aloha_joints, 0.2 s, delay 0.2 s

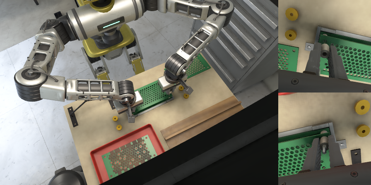R joints 110 23 -118 104 105 -67 74, 409 -68 51, 0 0 -100, 0 -100 0, 15. L joints 97 39 -96 109 94 -86 70, 410 130 77, 0 0 -100, 0 -100 0, 15. Torso joints 348. Base. Camera 705 -120 850, -41 14 -90, 43 90 -5
[1.689, 0.677, -1.684, 1.905, 1.648, -1.504, 1.218, 0.13, 1.926, 0.395, -2.055, 1.820, 1.828, -1.173, 1.296, 0.13, 0.348, 0.000, 0.000, 0.000]

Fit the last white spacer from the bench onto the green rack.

[1.690, 0.682, -1.683, 1.917, 1.646, -1.505, 1.224, 0.00, 1.924, 0.395, -2.056, 1.820, 1.826, -1.171, 1.298, 0.00, 0.348, 0.000, 0.000, 0.001]
